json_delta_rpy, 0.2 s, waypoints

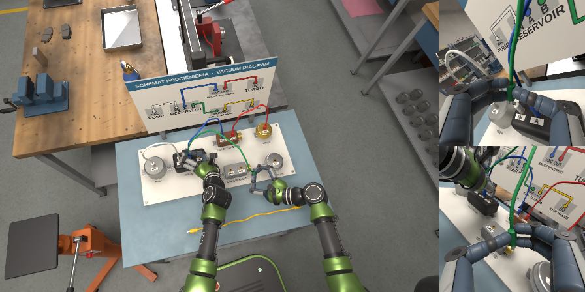R 514 -136 132, 88 40 -23, 47 -77 44, 4, tips 0 -9 126, 12 12 131, -12 12 131. L 663 78 158, 89 45 -9, 30 -72 -63, 4, tips 0 9 125, 12 -12 130, -12 -12 130. Base. Camera 255 85 1075, 39 -13 -91, -31 -95 0

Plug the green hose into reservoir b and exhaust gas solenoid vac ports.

{"right": {"position": {"x": 24.7, "y": 26.7, "z": -1.0}, "rotation": {"roll": 10.8, "pitch": 0.2, "yaw": -1.9}, "grip": 0.00, "thumb": {"thumb_x": 0.0, "thumb_y": 19.0, "thumb_z": -15.0}, "index": {"index_x": 0.0, "index_y": -18.5, "index_z": -12.5}, "middle": {"middle_x": 0.0, "middle_y": -19.0, "middle_z": -13.0}}, "left": {"position": {"x": 4.5, "y": -22.7, "z": -5.3}, "rotation": {"roll": -14.6, "pitch": -8.4, "yaw": -6.1}, "grip": 0.00, "thumb": {"thumb_x": 0.0, "thumb_y": -17.8, "thumb_z": -13.8}, "index": {"index_x": 0.0, "index_y": 17.9, "index_z": -11.4}, "middle": {"middle_x": 0.0, "middle_y": 17.5, "middle_z": -11.1}}, "base": {"forward": 0.1, "left": 0.0, "turn_left": 0.0}}
